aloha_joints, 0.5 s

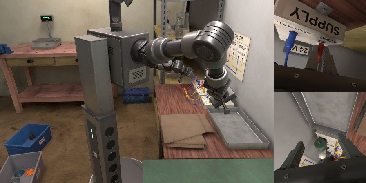R joints 32 115 -87 133 13 -10 31, 340 -527 155, 73 12 -67, -61 55 -57, 77. L joints 51 0 -61 65 -11 -49 58, 728 -68 65, 76 -29 -59, 35 94 0, 11. Torso joints 755. Base. Camera -604 -981 672, 57 71 -41, 77 -63 -3
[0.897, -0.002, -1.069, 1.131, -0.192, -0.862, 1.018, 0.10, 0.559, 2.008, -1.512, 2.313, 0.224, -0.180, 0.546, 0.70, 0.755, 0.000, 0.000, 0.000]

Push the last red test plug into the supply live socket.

[0.890, -0.012, -1.086, 1.083, -0.170, -0.826, 1.009, 0.00, 0.558, 2.005, -1.504, 2.310, 0.216, -0.181, 0.552, 0.70, 0.754, 0.000, 0.000, 0.000]
